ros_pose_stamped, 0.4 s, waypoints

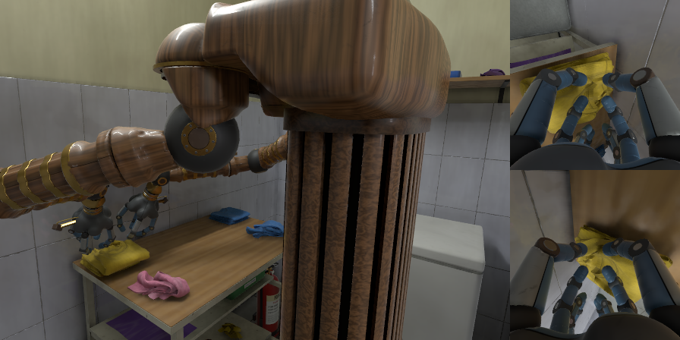R 809 -54 116, 48 18 -86, -72 64 -27, 42, tips 0 -31 179, 31 0 179, 0 31 179, -31 0 179. L 810 102 116, 48 -17 -86, 71 65 27, 42, tips 0 31 179, 31 0 179, 0 -31 179, -31 0 179. Base. Camera -287 607 592, 57 -80 -17, -81 -59 3
right_pose: {position: {x: 0.8091, y: -0.0542, z: 0.1163}, orientation: {x: -0.424, y: 0.866, z: -0.025, w: 0.264}}
right_gripper: {position: 0.0425}
right_thumb: {thumb_x: 0.0000, thumb_y: -0.0310, thumb_z: 0.1788}
right_index: {index_x: 0.0309, index_y: -0.0001, index_z: 0.1792}
right_middle: {middle_x: 0.0004, middle_y: 0.0311, middle_z: 0.1791}
right_ring: {ring_x: -0.0307, ring_y: -0.0001, ring_z: 0.1788}
left_pose: {position: {x: 0.8100, y: 0.1020, z: 0.1165}, orientation: {x: 0.415, y: 0.870, z: 0.027, w: 0.264}}
left_gripper: {position: 0.0423}
left_thumb: {thumb_x: 0.0000, thumb_y: 0.0308, thumb_z: 0.1789}
left_index: {index_x: 0.0312, index_y: -0.0003, index_z: 0.1791}
left_middle: {middle_x: 0.0003, middle_y: -0.0311, middle_z: 0.1790}
left_ring: {ring_x: -0.0306, ring_y: -0.0002, ring_z: 0.1787}
base: {forward: 0.0000, left: 0.0000, turn_left: 0.000}

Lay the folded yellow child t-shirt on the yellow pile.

right_pose: {position: {x: 0.8168, y: -0.0452, z: 0.0795}, orientation: {x: -0.461, y: 0.850, z: -0.033, w: 0.254}}
right_index: {index_x: 0.0310, index_y: -0.0002, index_z: 0.1792}
right_middle: {middle_x: 0.0006, middle_y: 0.0311, middle_z: 0.1793}
right_ring: {ring_x: -0.0304, ring_y: -0.0001, ring_z: 0.1790}
left_pose: {position: {x: 0.8199, y: 0.0907, z: 0.0782}, orientation: {x: 0.453, y: 0.854, z: 0.034, w: 0.253}}
left_gripper: {position: 0.0418}
left_thumb: {thumb_x: 0.0000, thumb_y: 0.0307, thumb_z: 0.1783}
left_index: {index_x: 0.0318, index_y: -0.0003, index_z: 0.1793}
left_middle: {middle_x: 0.0003, middle_y: -0.0308, middle_z: 0.1788}
left_ring: {ring_x: -0.0302, ring_y: -0.0002, ring_z: 0.1788}
base: {forward: 0.0001, left: 0.0001, turn_left: 0.000}
